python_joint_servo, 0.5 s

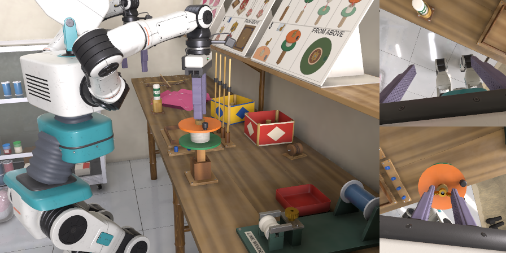R joints 51 137 -31 119 -52 99 -121, 186 -479 210, 0 -1 -100, -86 -51 1, 38. L joints 126 25 -89 94 -55 103 -106, 380 81 248, 0 0 -100, 0 -100 0, 128. Torso joints 213. Base. Camera -512 -1135 514, 66 67 -34, 70 -71 -2
right.servo_j([0.884, 2.387, -0.549, 2.076, -0.908, 1.728, -2.107])
right.gripper.move(0.038)
left.servo_j([2.200, 0.436, -1.550, 1.648, -0.968, 1.797, -1.853])
left.gripper.move(0.128)
torso.move(0.213)
base.move(0.000, 0.000, 0.000)

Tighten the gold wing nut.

right.servo_j([0.876, 2.405, -0.561, 2.077, -0.896, 1.707, -0.923])
right.gripper.move(0.001)
left.servo_j([2.201, 0.435, -1.549, 1.644, -0.967, 1.799, -1.854])
